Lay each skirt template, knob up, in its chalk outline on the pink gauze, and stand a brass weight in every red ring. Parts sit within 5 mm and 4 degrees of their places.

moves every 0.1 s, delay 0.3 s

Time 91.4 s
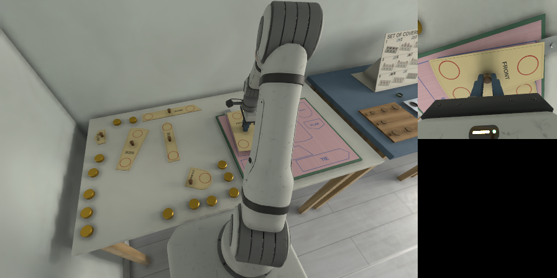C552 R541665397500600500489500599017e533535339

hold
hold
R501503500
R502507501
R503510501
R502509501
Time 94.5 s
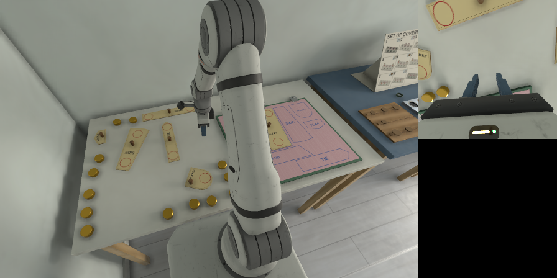C552 R487661391501600500491500600040e505533334

R444500493499501500500
R443500493
R443500493
R444500492500501501500
R444500493
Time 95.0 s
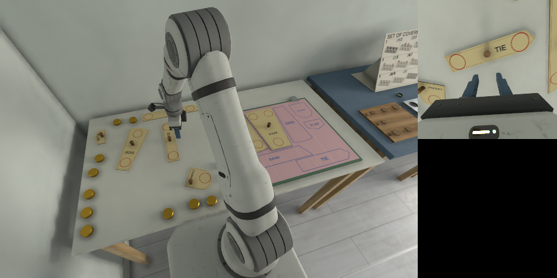C552 R459661388501600500493500600040e490537332

R444500493
R444500493
R445500493
R451502494500501500500
R458504495
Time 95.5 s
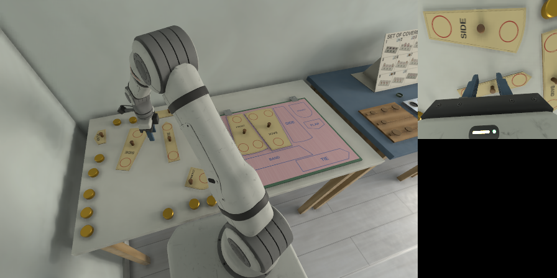C552 R430661384500600500494500600040e476544330

R469506496
R479505497
R489504498
R494502499500500501500
hold
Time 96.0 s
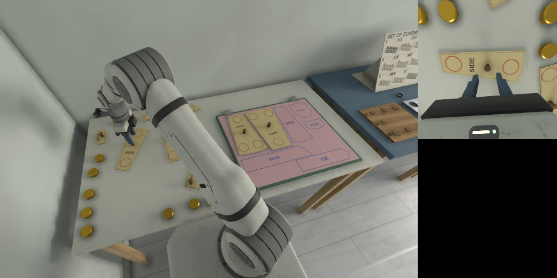C552 R411663382501600500495500600040e466552329

hold
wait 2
R501507501
R502515501
R503521501
R502519501500500500488
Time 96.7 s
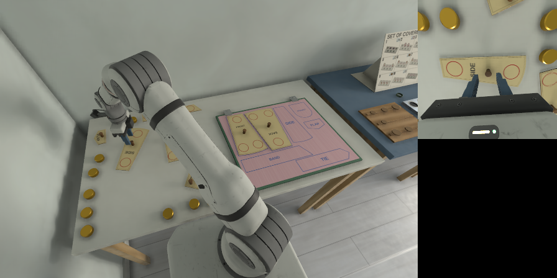C552 R409663382500600500495500600040e465554330

R501514500
R500508500
R500503500
hold
R500500500500500500486
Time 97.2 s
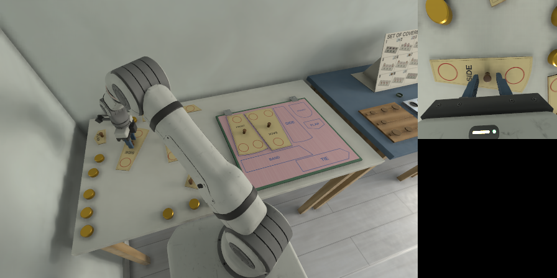C552 R410672382500600500495500600031e463558332

hold
hold
hold
hold
hold
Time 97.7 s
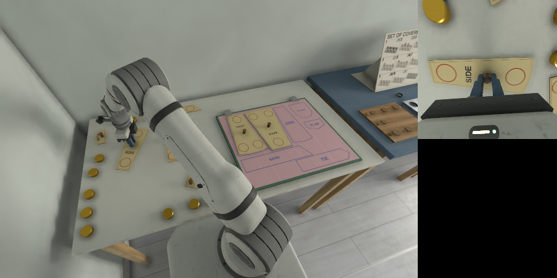C552 R410672382500600500495500600017e463558332

R500495500
R500488500
R500478500
R501473500
R508475501500503500500
R516481503500507500500
R527487505500511500500
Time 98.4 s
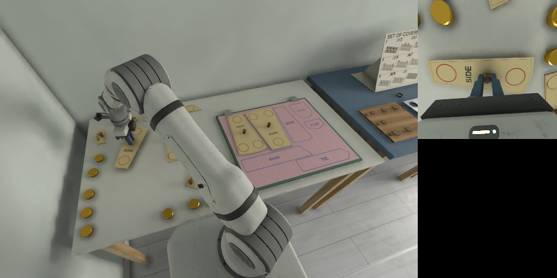C552 R410665382500600500495500600017e465554330

R535490506500515500500
R543495506500518500500
R547497507500520499500
R549499508500520499500
R550499508500520500500
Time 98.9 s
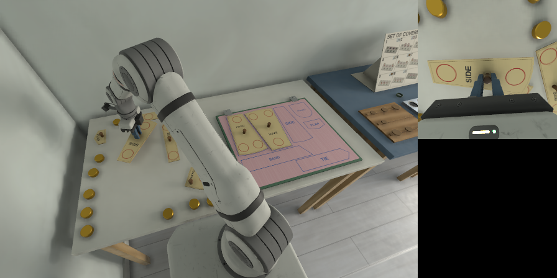C552 R424659384500600500515500599017e474545330

R550500507500520500500
R549499507500520500500
R549500508500520499500
R549499508500520499500
R549499507500520499500
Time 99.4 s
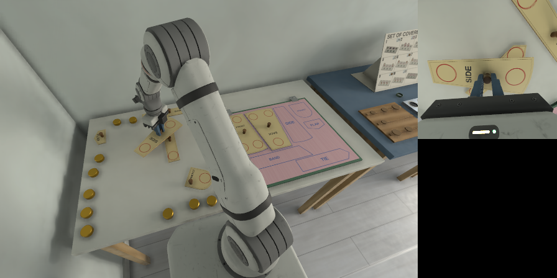C552 R449659388499600500549500587017e487538331

R549499507500520500500
R549500508500520500500
R550500508500520499500
R549499507500520499500
R549499507500520499500
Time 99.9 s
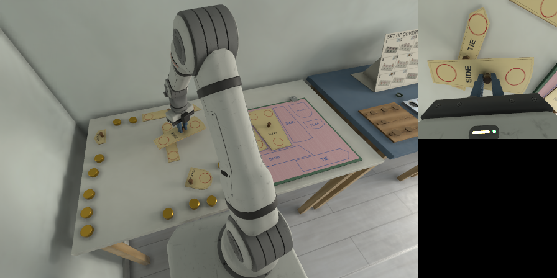C552 R474659392499600500576501565017e499534333

R549499508500520500500
R549500508500520500500
R549500508500521500500
R549500507500521499500
R550499508500520499500
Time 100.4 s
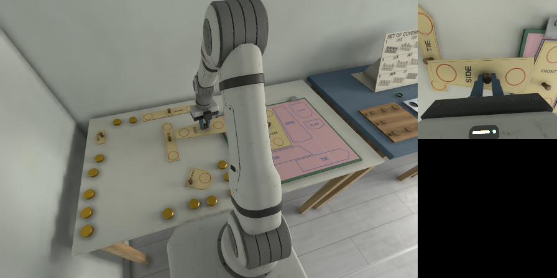C552 R499659396499600500594501534017e512533335

R550499508500520499500
R549500508500520500500
R549500507500520500500
R549500507500520499500
R549500507500520499500
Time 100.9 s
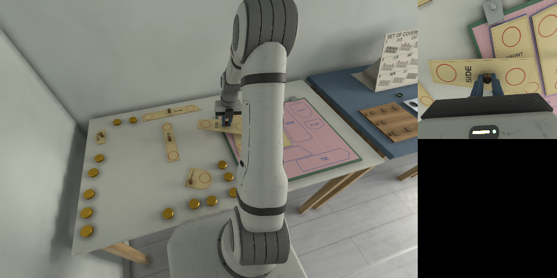C552 R524659400500600500600500499017e524533337

R549500508500520499500
R549500508500520500500
R549499507500520500500
R549500507500520500500
R549500507500520499500
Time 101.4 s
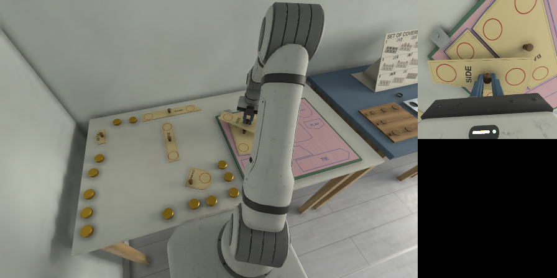C552 R549659404500600500593500464017e537536339

R549500508500520499500
R549500508500520499500
R550500508500520500500
R550500507500520500500
R548500507500520500500
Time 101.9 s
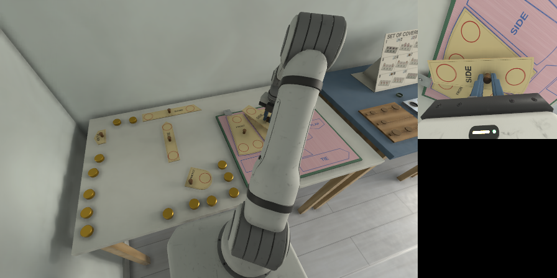C552 R574659407500600500575500434017e550541341

R544501506500519499500
R538504506500516499500
R529507505501512499500
R521510503501508500500
R512513501500505500500
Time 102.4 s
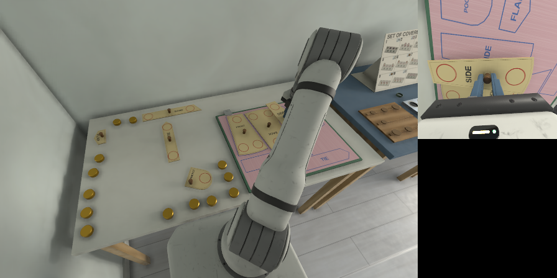C552 R597659411500600499550500413017e561549344

R507514501500503500500
R502511501
R501506500
hold
hold
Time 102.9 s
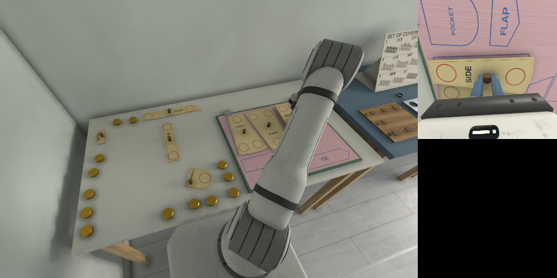C552 R603665412500600500541500409017e566555346

hold
R499503499
R499507498
R499509498
R500508499
R500506499
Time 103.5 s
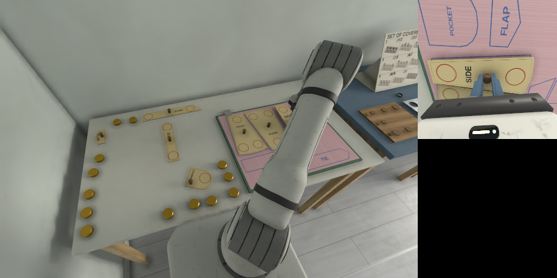C552 R603667411500600500542500409017e566555346

R500504500500500500513
R500502500
hold
hold
hold
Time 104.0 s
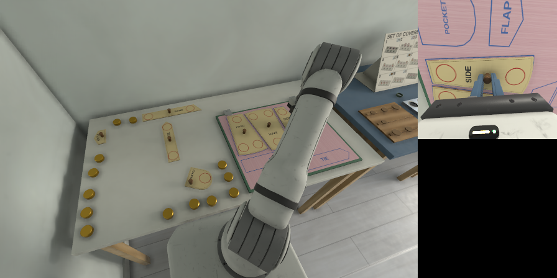C551 R603670411500600500542500409017e567557347

hold
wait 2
R500493500
R500486500
R498480500
R493479499500500500510
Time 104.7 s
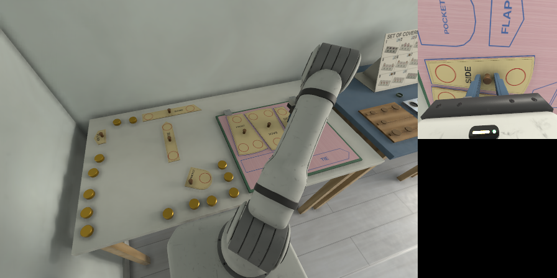C552 R603670411500600500542500409030e566557347

R483482499
R472487498499501501500
R460493497
R451498496499501501500
R445499496499501501500
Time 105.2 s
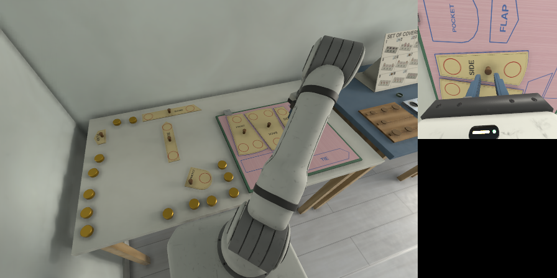C552 R598661411500600500542500409035e562550344

R443500495499502502500
R442499496499502502500
R441499495499502502500
R440499496499501502500
R441500495500501502500
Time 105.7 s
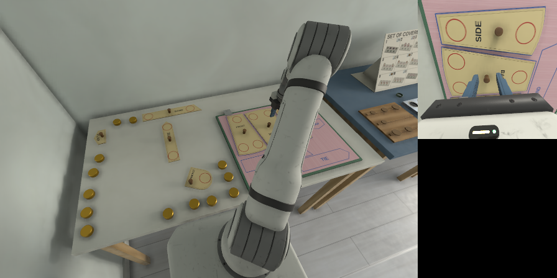C552 R573661409498600498539500408040e549543343

R442500495500501502500
R441500495499502503500
R441499496
R441500496499502502500
R441499496
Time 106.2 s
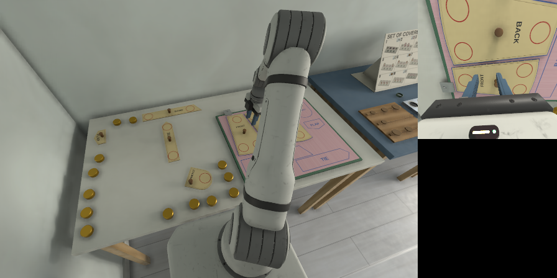C552 R543660407495600498537500407040e534538342

R441500495499502502500
R441500495
R441500495499501503500
R441499496500501503500
R442499496500502502500
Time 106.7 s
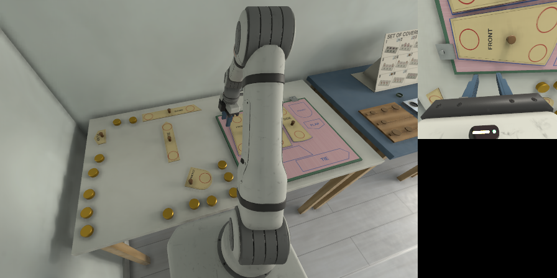C552 R513661405492600497534500406040e520537342

R441500496499502502500
R441500496
R442500496499501502500
R441500495500501503500
R441500495500502503500
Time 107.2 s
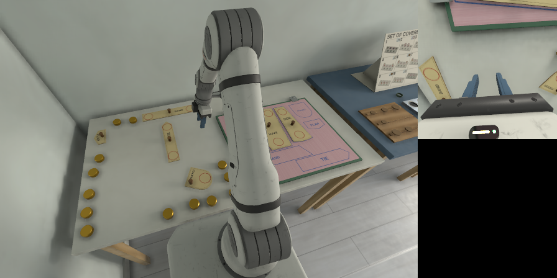C552 R483660403489599496532500405040e505539341

R441500496
R441500496499502502500
R441500495
R442500495500501503500
R442500495500501503500
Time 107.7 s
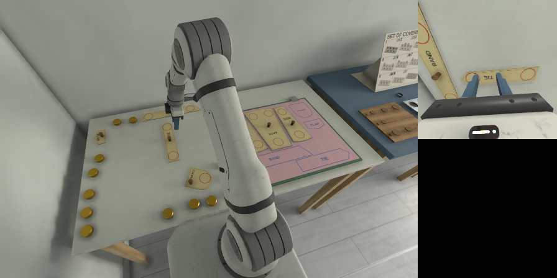C552 R453660400486599496530500404040e491544340

R441500495500502502500
R441500496499502502500
R441500495
R442500496500501502500
R441500495500502502500
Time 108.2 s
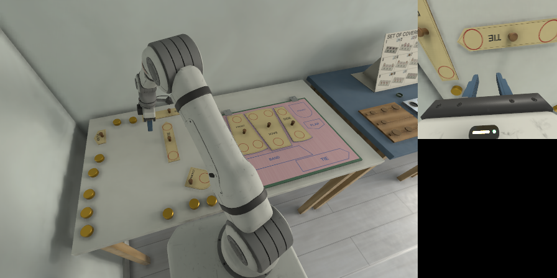C552 R423660398483598495527500404040e476552339

R441500495500502503500
R441500495
R443501496500501502500
R448502496500501502500
R456504497499501502500
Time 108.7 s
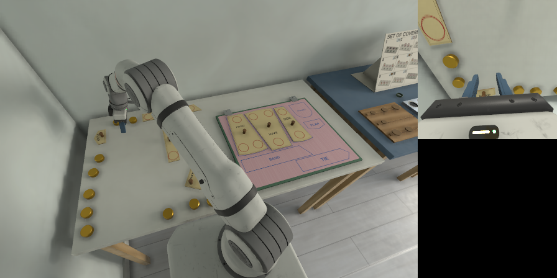C552 R394660396479598495524500403040e462567338

R468504497500501502500
R478505499
R487502499
R494502500500500501500
R498501500
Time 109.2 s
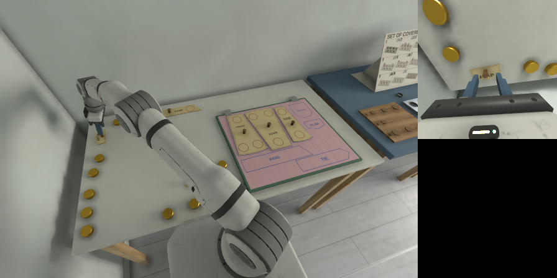C552 R372662394477597495523500403040e452586337

hold
hold
R499507500
R498515501
R497522501
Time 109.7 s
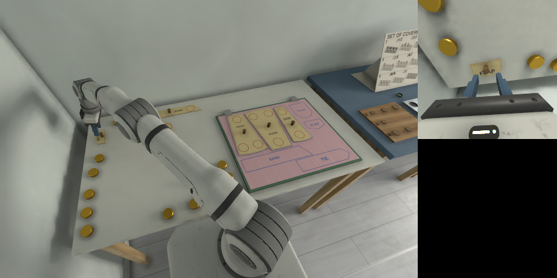C552 R369663394477597495522500403040e451588337

R498521501500500500488
R499514500
R500508500
hold
hold
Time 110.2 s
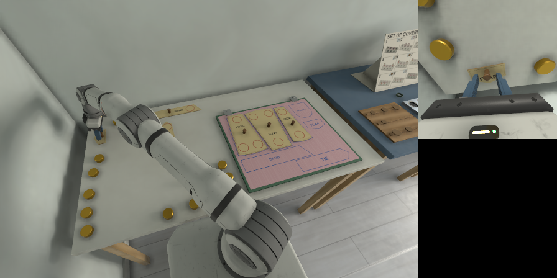C552 R368671395477597495523500403034e450596338

hold
R500500500500500500486
hold
hold
hold
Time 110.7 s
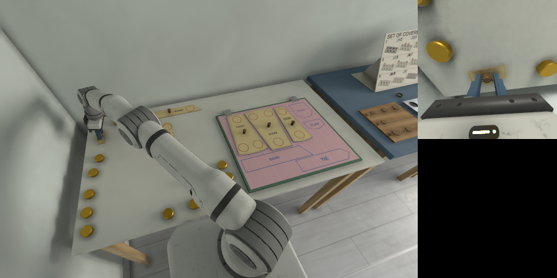C552 R368672395476597495523500403019e450596338

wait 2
R500495500
R500488500
R500478500
R502473500
R510474501500499500500
R520480502500497500500
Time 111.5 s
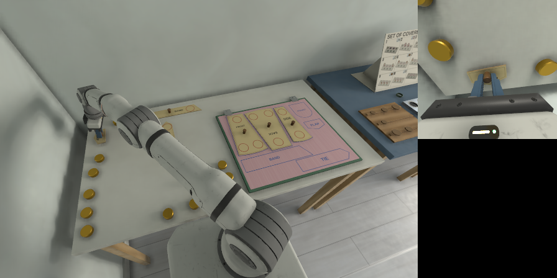C552 R368669395476597495523500403017e450594338

R533486503500494500500
R544490503500493500500
R554494504500491500500
R559497504499490500500
R561499505499490499500
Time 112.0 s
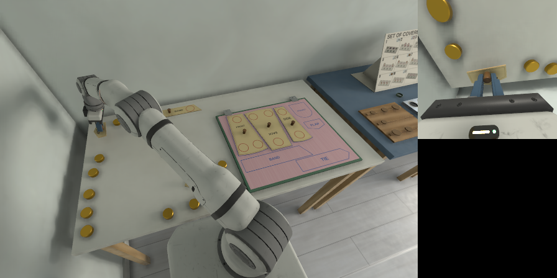C552 R378659396477597494528500404017e457575338

R561500505500490499500
R561499505500490500500
R561499504500490500500
R561499505500490500500
R561499505500490499500
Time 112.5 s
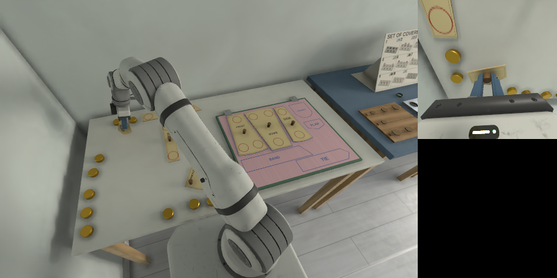C552 R407658398478597490544500410017e473558340

R561499505500490499500
R561500505499490499500
R561500504499490500500
R561499504500490500500
R561499504500490500500
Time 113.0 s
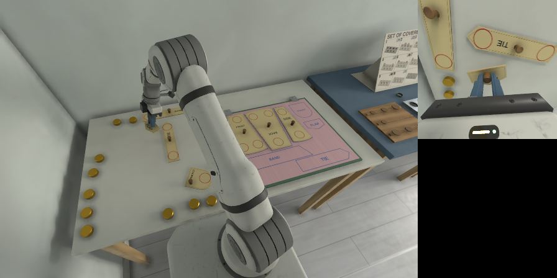C552 R438658400480597486559500419017e488548343

R561499505500490499500
R561500505500490499500
R561500505500490499500
R561500504500490500500
R561500505500490500500
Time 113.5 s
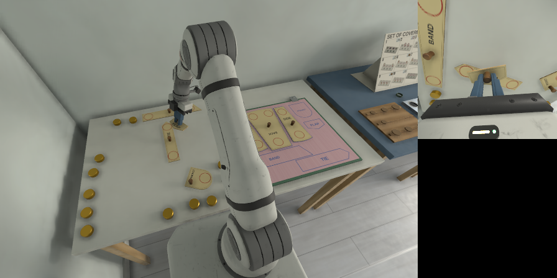C552 R469658402483597482572500431017e503544345

R561500505500490500500
R561500505500490499500
R561500504500490499500
R561500504500490499500
R561500505500489500500
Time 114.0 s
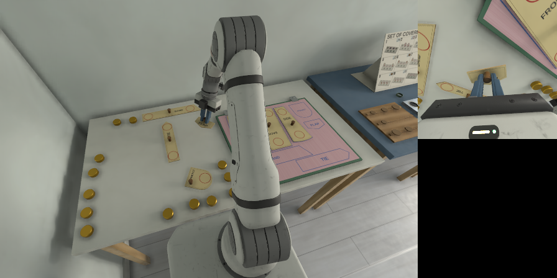C552 R500658405486597480583501444017e518543347

R561500505500489500500
R561500505500490499500
R561499504500490499500
R561499505500490500500
R561500505500490500500
